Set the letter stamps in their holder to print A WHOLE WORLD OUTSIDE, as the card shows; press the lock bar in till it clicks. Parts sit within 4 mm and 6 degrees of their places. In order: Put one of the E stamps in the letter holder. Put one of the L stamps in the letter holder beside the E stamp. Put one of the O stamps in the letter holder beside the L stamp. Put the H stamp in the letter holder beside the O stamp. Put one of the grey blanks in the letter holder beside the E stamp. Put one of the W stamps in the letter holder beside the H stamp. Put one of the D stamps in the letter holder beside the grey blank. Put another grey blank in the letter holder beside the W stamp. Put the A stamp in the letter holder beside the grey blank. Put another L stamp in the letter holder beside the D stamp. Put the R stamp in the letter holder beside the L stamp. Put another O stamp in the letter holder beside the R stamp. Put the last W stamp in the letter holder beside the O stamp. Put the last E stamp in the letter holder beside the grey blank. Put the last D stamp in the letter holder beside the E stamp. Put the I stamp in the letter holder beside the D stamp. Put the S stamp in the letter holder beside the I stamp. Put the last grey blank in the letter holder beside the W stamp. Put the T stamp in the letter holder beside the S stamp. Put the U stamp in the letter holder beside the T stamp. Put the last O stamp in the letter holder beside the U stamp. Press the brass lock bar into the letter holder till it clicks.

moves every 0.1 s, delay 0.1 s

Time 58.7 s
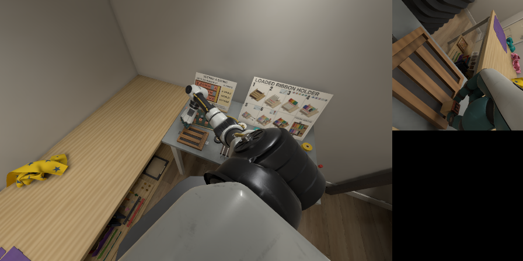C556 R486671375474596511461500408006t516532624i516562625m507545563r490543556l478542551e532610321 E456555

hold
hold
R498500500498501500500
R497501502497501501500
R498502501498500501500
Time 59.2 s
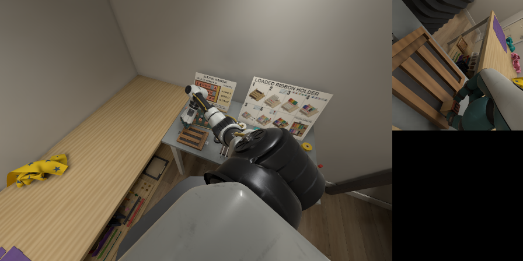C556 R485671376474596509460498408006t516532624i516562625m507545563r490543556l478542551e530610322 E456555

R499503500
R500504499
R499504499
R498501499
R497499499
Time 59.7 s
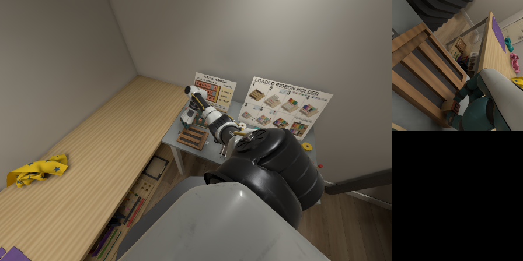C556 R485674376473596508461496408006t517532624i516562625m507545563r490543556l478542551e526608324 E456555

hold
hold
hold
hold
hold
R501498498
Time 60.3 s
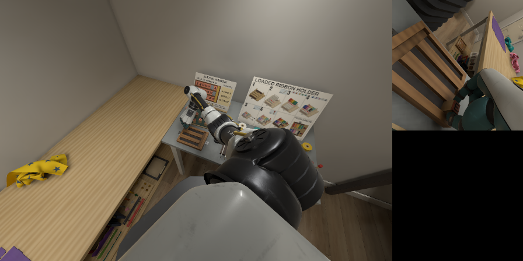C556 R484674377473596508461496408006t517532624i516562625m507545563r490543556l478542551e525608324 E456555

hold
hold
hold
Rt501507498i501492497
Rt500499500i500499500
Rt500498500i500502500
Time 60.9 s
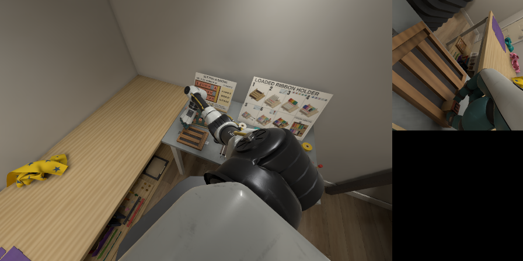C556 R484674376474596508461496408007t517532624i516562625m507545563r490543556l478542551e525608324 E456555

Rt500497500i500503500
hold
Rt500499500
Ri499502500m500499504r500499502l500499501
R500497499t499499500m500498507r500498506l501498505
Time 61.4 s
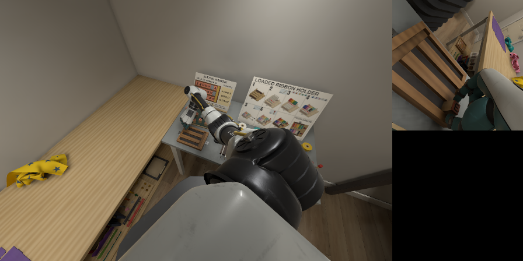C556 R484674376474596508461496408012t516528624i516565625m507545563r490543556l478542551e525608324 E456555

R501491499501500499500m500498508r500498504l500498504
R502480498503501498500m500498504r500498506l501498506
R515476497502508496500m500500502r500499505
R539481498498519493500m500500502r500499505l501499504
R556489499494527491500r500500502
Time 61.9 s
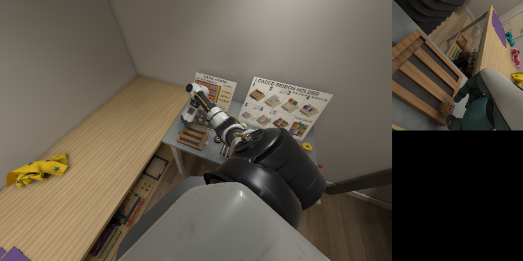C556 R489667376479597512453500412012t516528624i515567625m507542571r490540564l479539558e533610322 E456555

R563494499491531490500r500500501l500500501
R563497500490532491500m500501501
R562498501490531493500m500501501
R563499501489531493500t499499500
R562501501488531494500
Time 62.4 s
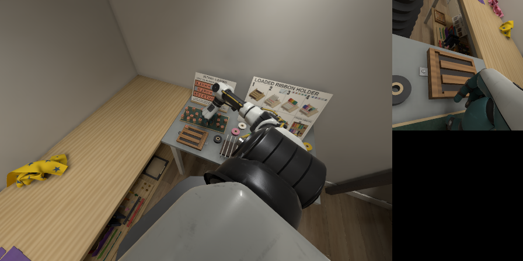C556 R519666376498600502416500446012t516528624i515567625m507543573r490540566l479539559e565599319 E456555

R553504501490527496500
R537509500493518498500
R520509499496510499500
R507504499
hold
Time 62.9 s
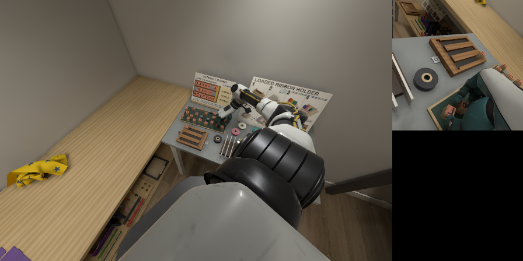C556 R543670377502599486401500484013t515527624i515567625m507543574r490540566l479539559e576589319 E456555

hold
hold
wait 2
R499498499
R498498500
hold
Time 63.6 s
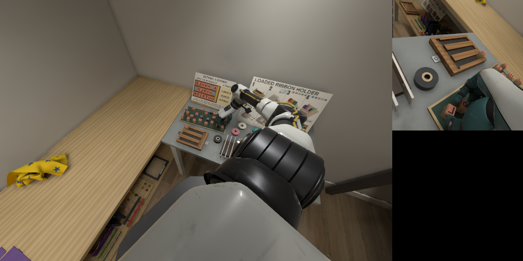C556 R543670377502599486401500484013t515527624i515567625m507543574r490540566l479539559e576590319 E456555

hold
hold
R499505498
R498511498
R497511499
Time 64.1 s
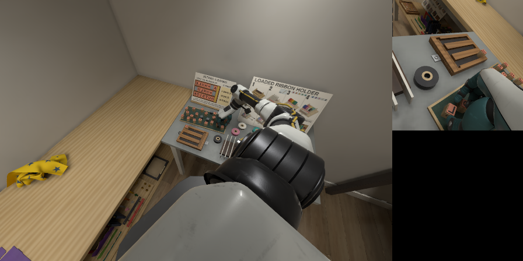C556 R543672377502599486401500484013t515527624i515567625m507543574r490540566l479539559e574591319 E456555

R499507500
R500503499
R499500498
hold
hold
Rt501504500i500496500
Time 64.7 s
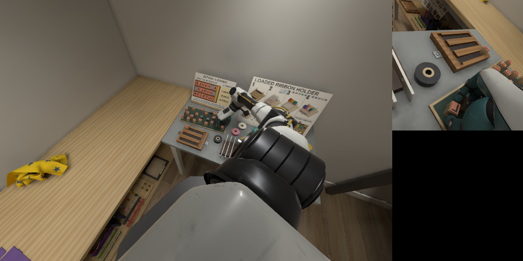C556 R543675377502599486401500484013t515527624i515567625m507543574r490540566l479539559e571594319 E456555

hold
Rt500503500i500496500
Rt500503500i500496500
Rt500498500i500497500
Rt500504499i500495498
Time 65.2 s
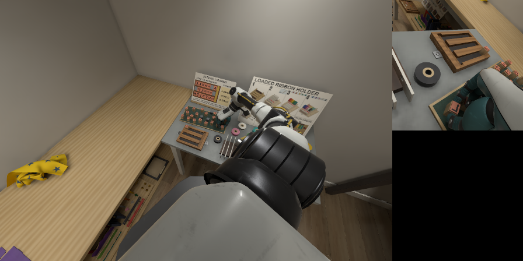C556 R543675377502599486401500484008t515530624i515563626m507543574r490540566l479539559e571594319 E456555

Rt501511497i502489496m500500497r500500497l501501498
Rt502518495i503486495
Rm500500497r500500497l501500497
Ri502486495m500500497r500500497l500500498
Rm500500497l500500498
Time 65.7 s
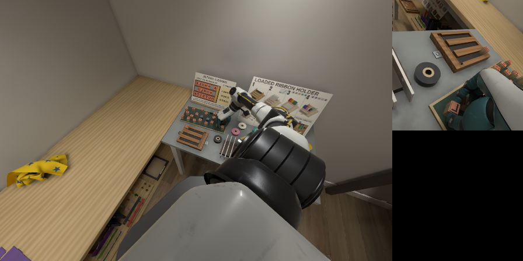C556 R543675377502599486401500484006t515531624i517561625m507543571r490540563l479539557e571594319 E456555

Rm500500497r500500497l500500498
R499491499m500500497r500500497l500501498
R500481499
R496473499501502500500m500500497r500501497l500501498
R488471500500504500500
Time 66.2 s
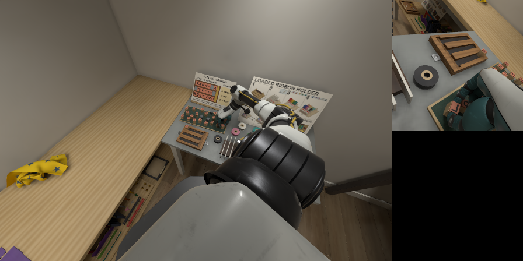C556 R543670377502599486401500484006t515531624i516561625m507544566r490540559l479540554e574592319 E456555

R473476502500511500500
R455486504500521500500m500501498r499501499l500501498
R446493504500528500500
R449496503500531500500
R457497501500532500500r500502499
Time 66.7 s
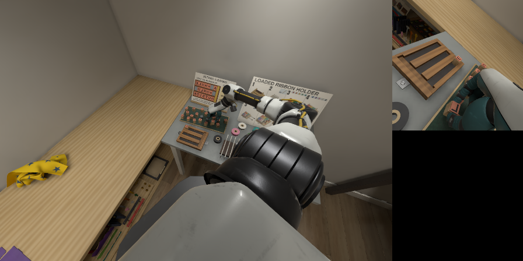C556 R523662379499599486401501517006t515531624i516561625m507545563r490542556l478542551e580585318 E456555

R466498500501530501500
R471499499501529501500
R473499497501529500500
R475499497501531500500
R477500497501532500500
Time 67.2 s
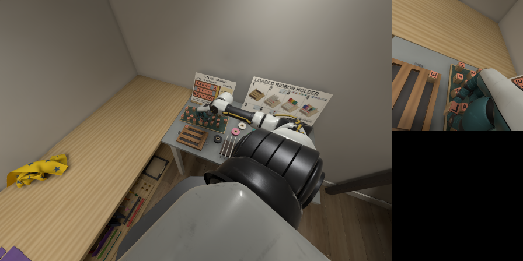C556 R506662379491599489425501566006t515531624i516561625m507545563r490543556l478542551e580595310 E456555

R478500496501535500500
R478500495501539500500
R478501494501541499500
R479502492500544499500
R481504492500546499500
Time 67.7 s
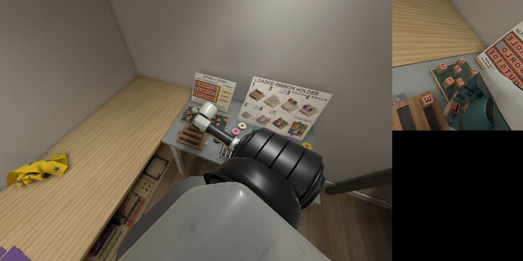C556 R495662377485599498483500599006t515531624i516561625m507545563r490543556l478542551e562619294 E456555

R484508491500544499500
R487513492500534499500
R493519495500519499500
R498519498
R500511499
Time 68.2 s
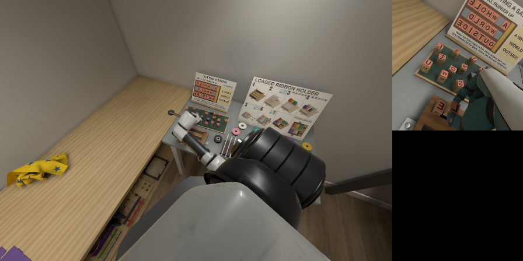C556 R490669375486599506540500592006t515531624i516561625m507545563r490543556l478542551e533631283 E456555

hold
hold
hold
R500499499500501499500
R501501499500502499500
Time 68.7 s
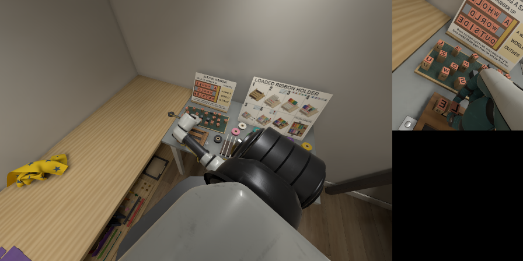C556 R490671375487599506540500592006t515531624i516561625m507545563r490543556l478542551e532631282 E456555

R501503499
R500505499
R499505499
R498504499t503516495
R496501500
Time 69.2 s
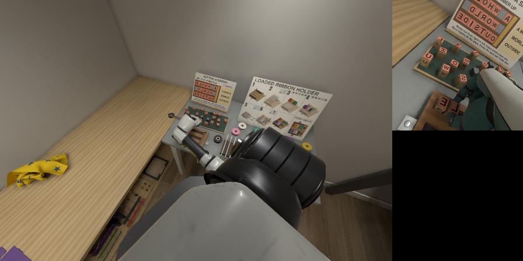C556 R490674374487599506541500591006t515531624i516561625m507545563r490543556l478542551e531631282 E456555

R496500501
hold
hold
hold
Rt501508498i501493498
Rt499500500i500499500
